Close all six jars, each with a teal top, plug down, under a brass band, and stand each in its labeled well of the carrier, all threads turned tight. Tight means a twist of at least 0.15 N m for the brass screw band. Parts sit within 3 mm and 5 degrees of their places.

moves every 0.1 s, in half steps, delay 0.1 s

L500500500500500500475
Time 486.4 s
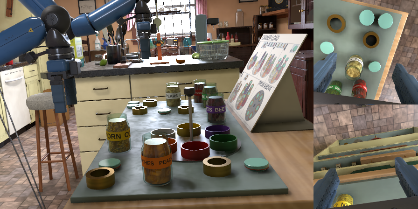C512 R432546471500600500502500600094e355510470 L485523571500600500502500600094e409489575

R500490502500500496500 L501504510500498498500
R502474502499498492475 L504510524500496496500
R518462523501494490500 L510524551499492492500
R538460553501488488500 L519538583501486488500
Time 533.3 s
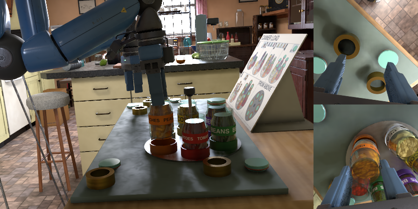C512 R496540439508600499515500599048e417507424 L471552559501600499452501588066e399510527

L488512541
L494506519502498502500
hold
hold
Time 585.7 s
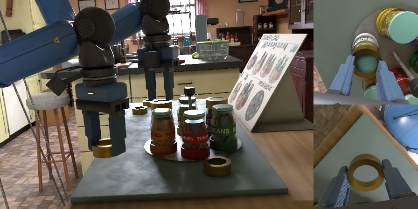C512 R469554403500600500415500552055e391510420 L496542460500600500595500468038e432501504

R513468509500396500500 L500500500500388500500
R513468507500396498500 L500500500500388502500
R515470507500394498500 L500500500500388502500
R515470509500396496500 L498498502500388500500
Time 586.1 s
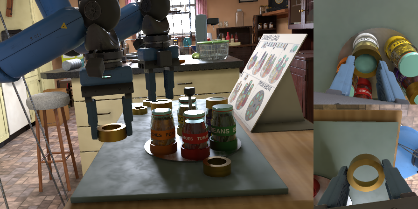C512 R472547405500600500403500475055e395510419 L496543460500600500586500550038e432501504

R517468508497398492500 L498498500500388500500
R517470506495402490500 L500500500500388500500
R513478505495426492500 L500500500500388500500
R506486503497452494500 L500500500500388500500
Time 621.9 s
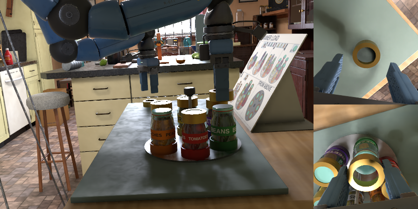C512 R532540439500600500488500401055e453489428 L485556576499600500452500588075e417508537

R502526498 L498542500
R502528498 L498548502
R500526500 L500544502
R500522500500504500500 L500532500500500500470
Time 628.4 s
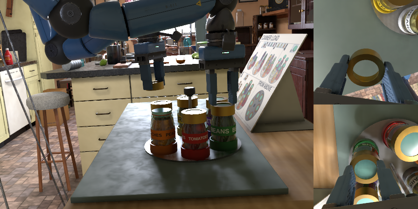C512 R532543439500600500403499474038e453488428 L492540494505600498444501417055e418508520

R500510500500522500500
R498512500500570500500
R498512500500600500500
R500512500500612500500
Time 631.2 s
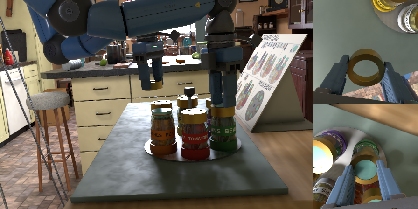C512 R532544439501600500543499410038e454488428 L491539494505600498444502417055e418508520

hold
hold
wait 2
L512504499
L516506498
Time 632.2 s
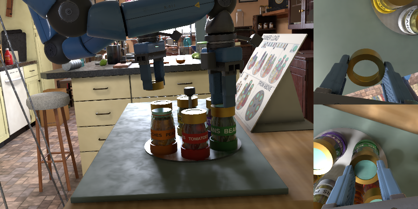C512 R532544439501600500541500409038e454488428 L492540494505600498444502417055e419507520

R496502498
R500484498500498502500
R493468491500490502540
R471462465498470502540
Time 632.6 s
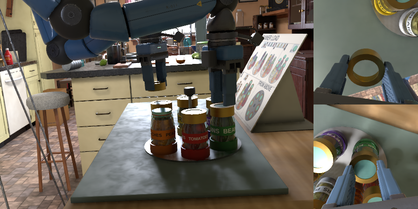C512 R533542439499600500543500410038e453489428 L494540494504600498444501417055e419508520

R444470435496448502540 L496498498
R429484410496434502540 L498498484500502500500
R424496397496426504538 L501500466500506502500
R421502391494422505500 L504502439502512504500
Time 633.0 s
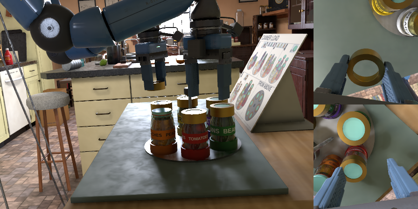C512 R520536424499600497576499435077e445495422 L493540492504600498443501418055e420507519

R422504393494422501500 L508502415503518506500
R422502393492422501500 L508500397503522506500
R422500393492422501500 L507500387500524502500
R420500393492422501500 L507500383500524500500
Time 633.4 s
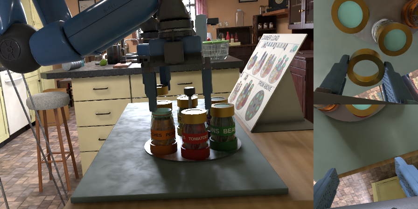C512 R503537401501600493599498489094e429503415 L495540472500600501431501427055e427504512

R418500393492422503500 L507498385498522500500
R420500395492422503500 L508498393498522500500
R424502397492424503500 L509500403498520500500
R428502402494428501500 L507500429498514500500
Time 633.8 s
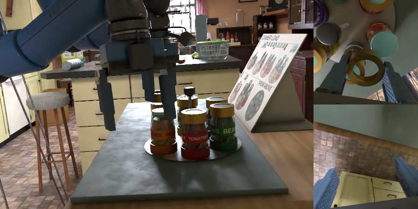C512 R486537378506599490589499546094e415508412 L496540448500600501420500440055e435498498

R436500414496436498500 L504500459498508498500
R452498438496454498500 L502500484498504498500
R470498463496472498500 L500500496500502500500
R486500483498486500500
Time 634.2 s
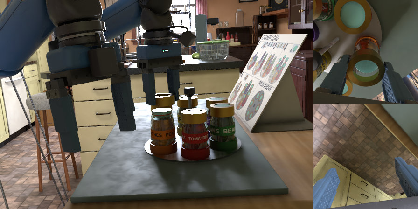C512 R474537361512599491562500578094e407509410 L497540439500600500417500445055e438494492

L500500502
hold
hold
hold
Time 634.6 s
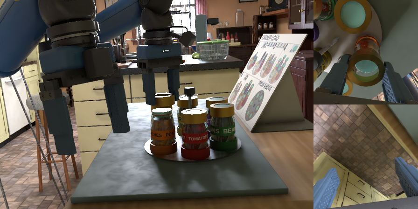C512 R473537360512599491559500581094e407509410 L497540439500600500417500445055e438493492

hold
L496498500
L494498501
L492498503
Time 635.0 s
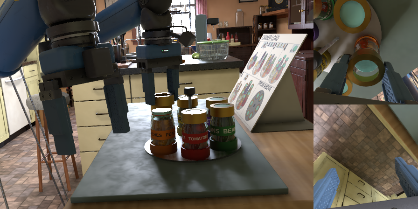C512 R473537360512599491559500581094e407509410 L497540439500600500417500445055e438494492

L494498503
hold
hold
L502508498
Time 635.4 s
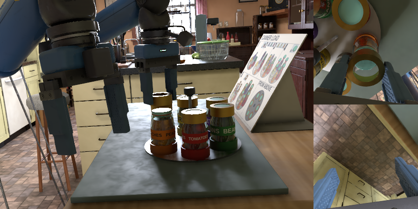C512 R473537360512599491559500581094e407509410 L496540440500600500417500445055e437494492

L502518498
L502526500
L500528502
L500526502
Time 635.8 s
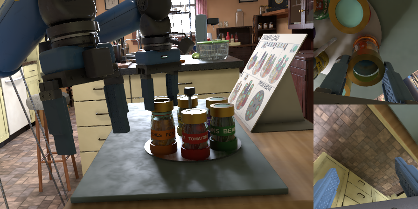C512 R473537360512599491559500581094e407509410 L496544439500600500417500445055e437494492

L500522500500504500500
L500512500500528500500
L500506500500556500500
L500506500500582500500
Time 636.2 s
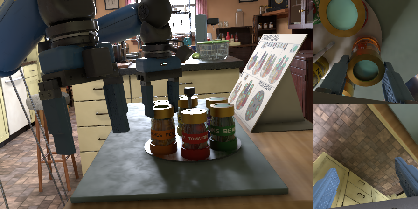C512 R473537360512599491559500581094e407509410 L496547439500600500409500458055e437494493

L500506500500598500500
L500506500500606500500
L500506500500606500500
L500506500500606500500
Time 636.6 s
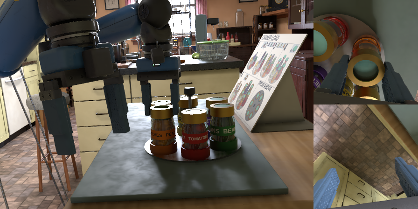C512 R473537360512599491559500581094e407509410 L496547439500600500404500529055e437494493

L500506500500608500500
L500506500500608500500
L498506500500608500500
L498506500500608500500
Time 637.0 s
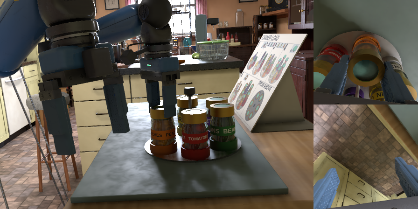C512 R473537360512599491559500581094e407509410 L496547439500600500455500589055e437494493

L498506500500606500500
L500508500500606500500
L500508500500608500500
L498508500500608500500
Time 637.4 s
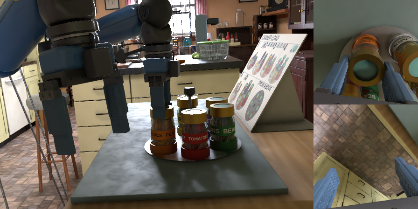C512 R473537360512599491559500581094e407509410 L496548439500600500533500594055e437494493

L498508500502608500500
L498508500502608500500
L500508502500606500500
L500508502500606500500
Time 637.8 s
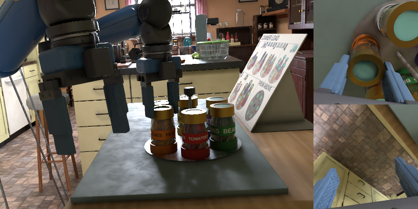C512 R473537360512599491559500581094e407509410 L496548439500600500591500541055e437494492

L498508502502608500500
L498508502502608500500
L500508502500608500500
L500508502500606500500
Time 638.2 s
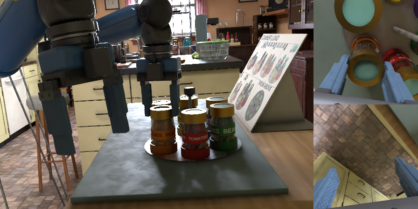C512 R473537360512599491559500581094e407509410 L496548439500600500593500462055e437494492

L500508502500606498500
L500506502500608498500
L500506500500608500500
L500504500500606500500
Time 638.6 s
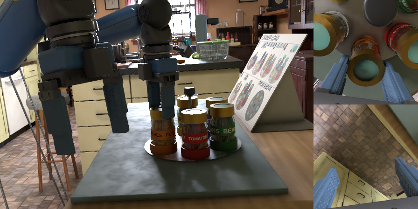C512 R473537360512599491559500581094e407509410 L496548439500600500537500407055e437494493

L500504500500604500513
L500502500500592500500
L500502500500574500500
L500502500498542500500
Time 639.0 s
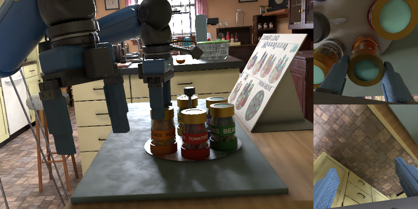C512 R473537360512599491559500581094e407509410 L496548439500600500466500406055e437494492

L500502500498514500500
L500498502500502500500
hold
hold
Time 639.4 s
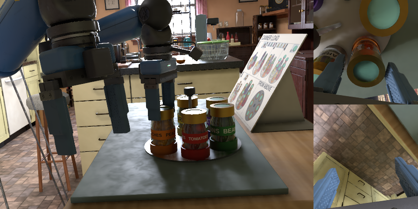C512 R473537360512599491559500581094e407509410 L496548439500600500455500411068e437495493

hold
L500490498500470500500
L500480498500438500500
L500474500500414500500
L500474502500398500470
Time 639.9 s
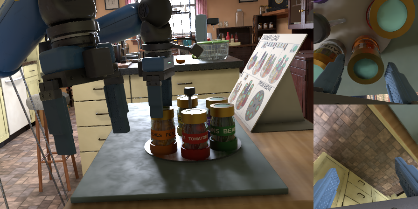C512 R473537360512599491559500581094e407509410 L496546439500600500477500403068e437494493

L500482500500388500500
L498494500500388500500
L500500500500390500500
L500500500500388500500
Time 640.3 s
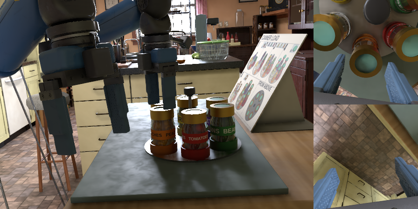C512 R473537360512599491559500581094e407509410 L496542439500600500555500416068e437494492

L500500500500388500500
L500500500500388500500
L500500500500388500500
L500498500500388500500
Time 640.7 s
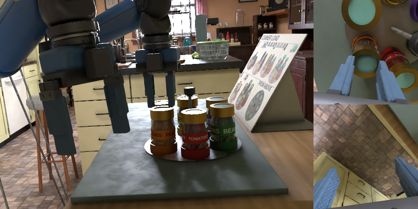C512 R473537360512599491559500581094e407509410 L496543439500600500599500486038e437494492

L498500500500388500500
L498500500498388500500
L500500502498388500500
L500500502500388502500
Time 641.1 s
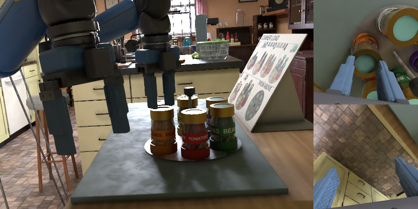C512 R473537360512599491559500581094e407509410 L496542439501600500576500566038e437494492

L500498500500388502500
L500498500500390500500
L500500500500390500500
L500502500500388500500
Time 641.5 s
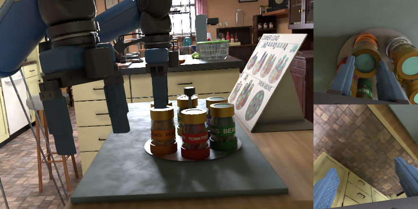C512 R473537360512599491559500581094e407509410 L496542439500600500501500600038e437494492

L500502500500388500500
L498504500500392500500
L498504500500406500500
L500504500500430500500
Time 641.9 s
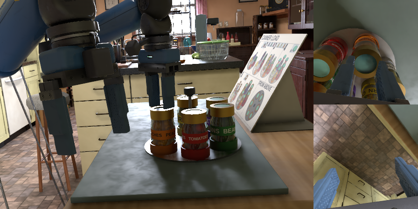C512 R473537360512599491559500581094e407509410 L496543439500600500426500567038e437494492

L500508500500486500500
L500510500500544500500
L500510500500584500500
L500512500500604500500
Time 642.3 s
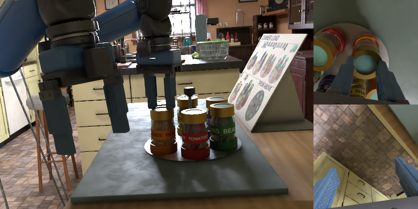C512 R473537360512599491559500581094e407509410 L496544439500600500417500556038e437494492

L500512500500612500500
L500512500500614500500
L500512500500614500500
L500512500500614500500
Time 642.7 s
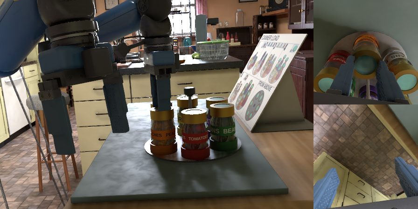C512 R473537360512599491559500581094e407509410 L496544439500600500483500598038e437494492

L500512502500614500500
L500512502500614500500
L500512500500614500500
L500512500500614500500
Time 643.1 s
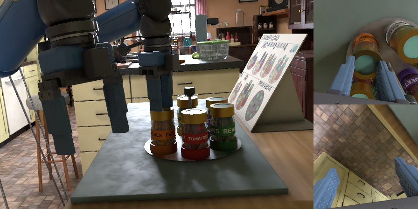C512 R473537360512599491559500581094e407509410 L496544439500600500562500578038e437494492

L500514500500612500500
L500516500500614500500
L500520500500614500500
L500526502500614500500
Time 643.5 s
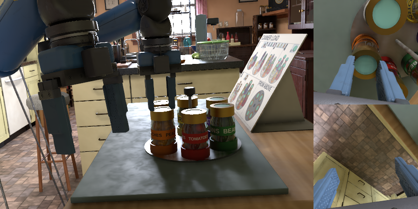C512 R472537360512599491559500581094e407509410 L496544439500600500600500505038e437494492

L500532502500614500500
R504502498 L500536502500614500500
L500540502500614500500
L500542502500612500500
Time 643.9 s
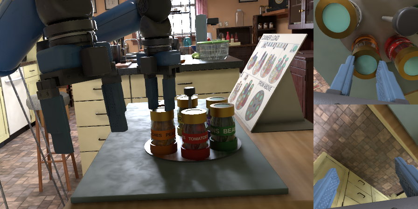C512 R472536361512599491559500581094e407509410 L496544439500600500570500429038e438494492

L500542502500602500500
L500542502500592500500
L500542502500580500500
L500542502500570502500
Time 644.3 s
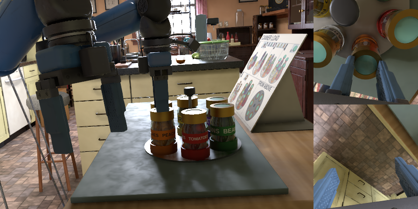C512 R472536361512599491559500581094e407509410 L496544439501600500502500400038e438493492

L500542502500560502500
L500542502500550500500
L500542502500530500500
hold
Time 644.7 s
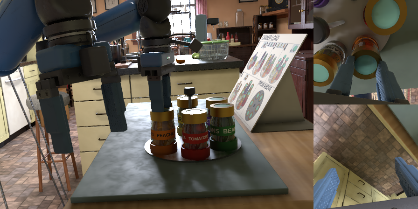C512 R472536361512599491559500581094e407509410 L496544439501600500460500408038e438494492

hold
hold
L500520502
L498500502500502502540
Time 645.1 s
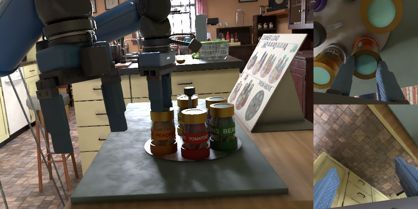C512 R472536361512599491559500581094e407509410 L496544439501600500456500410038e438494492

L499488508500496502540
L498478522500486500540
L489474557500464500540
L484476590500442502540
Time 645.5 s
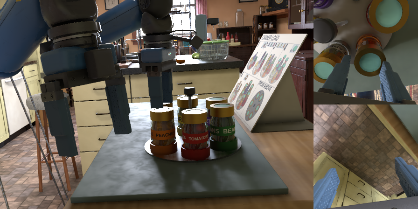C512 R473537360511599491559500581094e407509410 L496541443499600500464500407058e437495493

L485478612496430500529
L487478622494422497500
L490478624489418493500
L490478624487418489500
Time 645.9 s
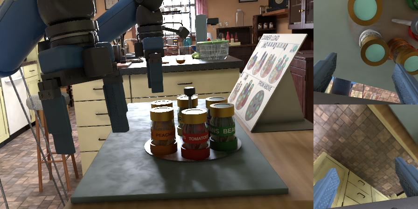C512 R473537360512599491559500581094e407509410 L493536467502600496518496402094e429503507

L488476624485418489500
L487476622485420491500
L489478616487426495500
L492482603490436497500
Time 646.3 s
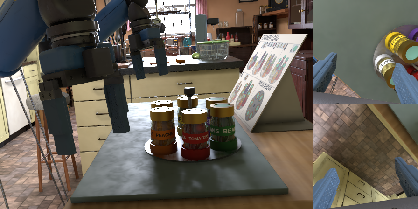C512 R473537360512599491559500581094e407509410 L491531494514598489570482431094e415508521

L495486575494452497500
L498492544496470498500
L500496520498486500500
hold
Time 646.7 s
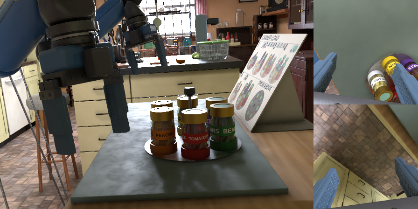C512 R473537360512599491559500581094e407509410 L489528508519597488588478458094e409509525

hold
hold
hold
L500500502
hold
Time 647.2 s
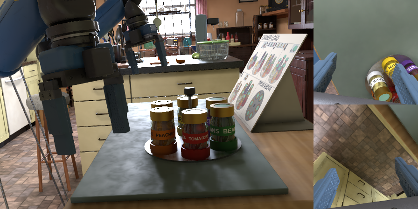C512 R473537360512599491559500581094e407509410 L489528508519597488588478458094e409509525

hold
hold
hold
hold
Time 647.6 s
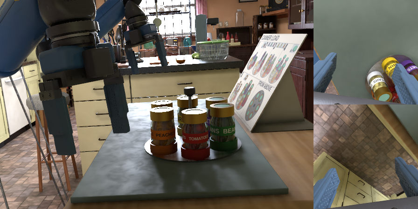C512 R473537360512599491559500581094e407509410 L489528508519597489588478458094e409509525

hold
hold
hold
hold
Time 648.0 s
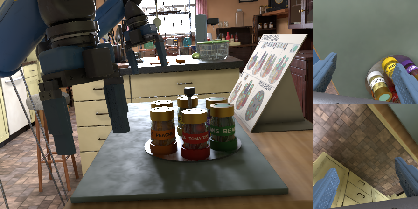C512 R473537360512599491559500581094e407509410 L489528508519597489588478458094e409509525

done
